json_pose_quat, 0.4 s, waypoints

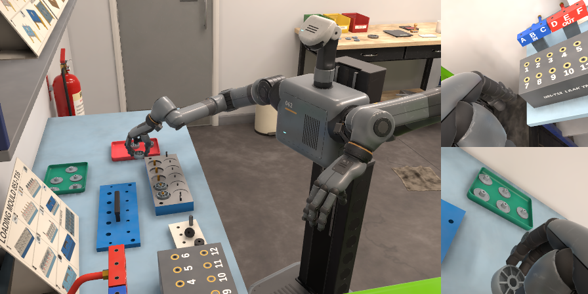R 523 -487 105, 1 -3 -100, 79 -62 3, 37, tips 17 19 124, 26 73 124, 6 72 124, -14 42 56. L 424 404 330, -1 0 -100, -100 -7 1, 96, tips 17 13 122, 29 -106 123, 6 -107 125, -18 -107 121. Base. Camera 1100 964 928, -49 -74 -46, -83 55 1
{"right": {"position": [0.523, -0.487, 0.105], "rotation": [0.016, 0.900, 0.436, -0.004], "gripper": 0.037, "thumb": [0.017, 0.019, 0.124], "index": [0.026, 0.073, 0.124], "middle": [0.006, 0.072, 0.124], "ring": [-0.014, 0.042, 0.056]}, "left": {"position": [0.424, 0.404, 0.330], "rotation": [0.002, 0.732, -0.681, -0.002], "gripper": 0.096, "thumb": [0.017, 0.013, 0.122], "index": [0.029, -0.106, 0.123], "middle": [0.006, -0.107, 0.125], "ring": [-0.018, -0.107, 0.121]}, "base": [0.000, 0.000, 0.000]}

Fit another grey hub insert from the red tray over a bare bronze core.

{"right": {"position": [0.507, -0.392, 0.102], "rotation": [0.017, 0.847, 0.531, -0.005], "gripper": 0.022, "thumb": [0.018, 0.029, 0.122], "index": [0.026, 0.068, 0.124], "middle": [0.006, 0.068, 0.123], "ring": [-0.013, 0.043, 0.056]}}
